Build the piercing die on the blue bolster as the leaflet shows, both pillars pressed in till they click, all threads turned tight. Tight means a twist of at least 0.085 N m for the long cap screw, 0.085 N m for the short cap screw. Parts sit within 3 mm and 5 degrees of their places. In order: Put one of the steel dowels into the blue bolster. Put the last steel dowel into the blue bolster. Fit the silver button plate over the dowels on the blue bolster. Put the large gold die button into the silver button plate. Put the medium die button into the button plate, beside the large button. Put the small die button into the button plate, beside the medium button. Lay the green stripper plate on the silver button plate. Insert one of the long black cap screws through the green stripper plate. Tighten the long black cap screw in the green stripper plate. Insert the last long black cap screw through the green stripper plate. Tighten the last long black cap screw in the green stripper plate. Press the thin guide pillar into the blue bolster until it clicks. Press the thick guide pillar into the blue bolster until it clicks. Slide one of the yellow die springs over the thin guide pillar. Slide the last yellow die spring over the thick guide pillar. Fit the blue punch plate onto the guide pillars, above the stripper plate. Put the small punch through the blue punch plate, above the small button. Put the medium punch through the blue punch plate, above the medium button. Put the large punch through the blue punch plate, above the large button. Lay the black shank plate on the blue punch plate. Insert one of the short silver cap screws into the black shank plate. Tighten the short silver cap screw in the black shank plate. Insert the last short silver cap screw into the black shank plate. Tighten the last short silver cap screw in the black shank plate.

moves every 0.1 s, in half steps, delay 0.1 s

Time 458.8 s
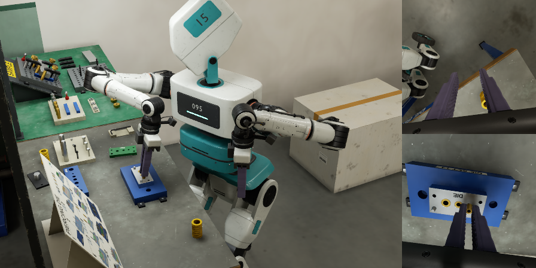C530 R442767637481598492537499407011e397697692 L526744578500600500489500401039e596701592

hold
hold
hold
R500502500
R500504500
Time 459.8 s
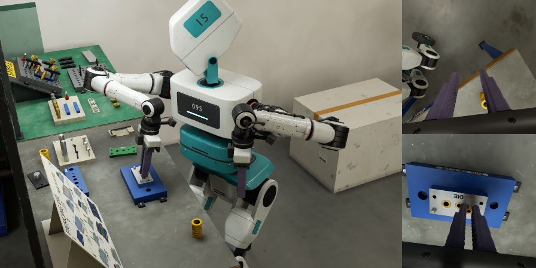C530 R441767638482598493537500407011e397697692 L526744578500600500489500401039e596701592

hold
R500504500
hold
hold
R500500500500500500511
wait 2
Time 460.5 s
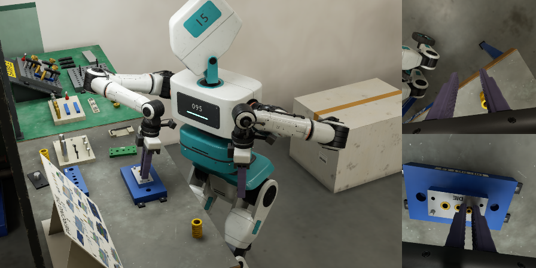C530 R441769637481598493537500407011e397698691 L526744578500600500489500401039e596701592

hold
hold
hold
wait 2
R500496500
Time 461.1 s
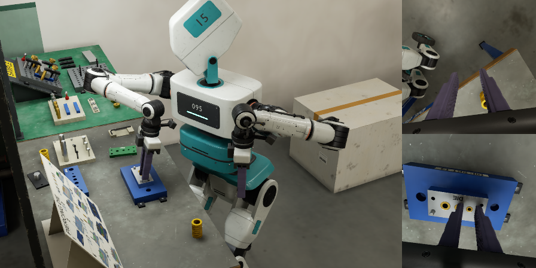C530 R441769637481598492537500407022e397698691 L526744578500600500489500401039e596701592

R498490504500500500540
R491476518501502497540
R483468538503504493540
R472478562505506489540e466496571
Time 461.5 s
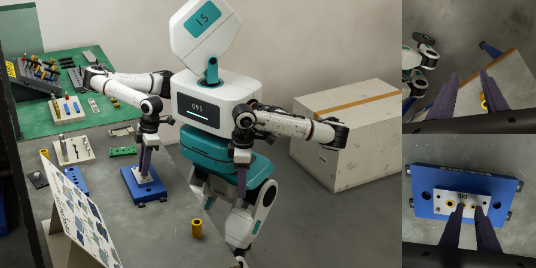C530 R440766640483598493536500407022e396697693 L526744578500600500489500401039e596701592

R463492581507506486540
R458500589506506484535
R460502590506508484500
R461500589507508486500
